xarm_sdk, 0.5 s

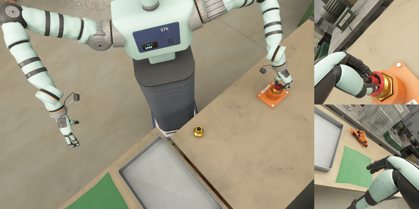R 376 -413 341, 0 0 -100, 100 0 0, 81, tips 13 -10 103, 18 89 104, 3 90 105. L 241 563 107, 0 0 -100, -80 -60 0, 15, tips 13 -25 104, 18 -52 105, 4 -52 105. Base. Camera 692 11 1112, -43 -8 -90, 15 98 -16
right.set_servo_cartesian([376.4, -413.2, 341.2, 179.9, 0.0, 90.0])
right.set_gripper_position(850)
right.move_thumb(12.6, -10.3, 103.3)
right.move_index(17.8, 89.0, 104.3)
right.move_middle(3.4, 89.6, 105.3)
left.set_servo_cartesian([240.8, 563.3, 107.0, 179.8, 0.2, -52.8])
left.set_gripper_position(154)
left.move_thumb(13.0, -25.1, 104.2)
left.move_index(17.7, -52.0, 105.3)
left.move_middle(3.5, -52.5, 105.3)
base.move(0.0, 0.0, 0.0)

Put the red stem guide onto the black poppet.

right.set_servo_cartesian([376.2, -413.2, 341.2, 179.9, 0.0, 90.0])
left.set_servo_cartesian([240.2, 563.5, 106.7, 179.8, 0.2, -52.8])
left.set_gripper_position(251)
left.move_thumb(12.8, -19.2, 104.5)
left.move_index(18.0, -58.2, 105.4)
left.move_middle(3.5, -58.7, 105.5)
